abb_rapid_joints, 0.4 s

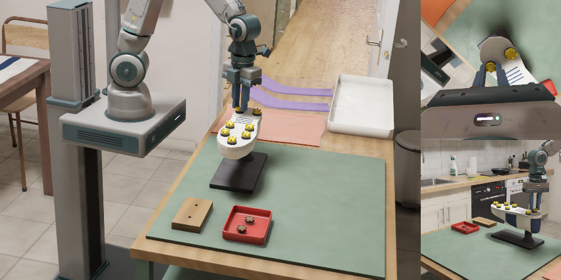R joints -18 12 -35 116 8 54 94, 458 -93 1065, 0 0 -100, 90 -43 0, 21. Torso joints 548. Base. Camera 940 -1707 1712, -30 86 -41, 94 35 4
MoveAbsJ [-18.5,12.1,-35.3,116.4,8.3,53.8,94.5], vmax, fine, tool0;
g_MoveTo 21.4;
Set_torso [548.4];
Set_base [0.0,0.0,0.0];

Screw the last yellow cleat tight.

MoveAbsJ [-28.6,14.0,-47.4,116.3,12.5,54.7,144.5], vmax, fine, tool0;
g_MoveTo 0.5;
Set_torso [547.3];
